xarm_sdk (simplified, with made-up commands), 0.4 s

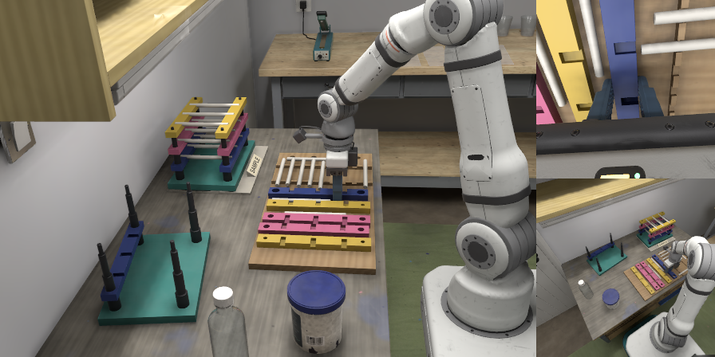R 355 -280 29, 0 0 -100, 1 -100 0, 28. Base. Camera 307 855 706, 16 -86 -49, -99 -15 -6
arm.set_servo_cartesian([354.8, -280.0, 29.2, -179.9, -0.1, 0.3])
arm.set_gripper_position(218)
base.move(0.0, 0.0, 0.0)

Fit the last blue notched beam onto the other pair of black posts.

arm.set_servo_cartesian([356.3, -278.6, 50.2, -180.1, -0.2, 0.5])
arm.set_gripper_position(8)
base.move(-0.1, 0.0, 0.0)
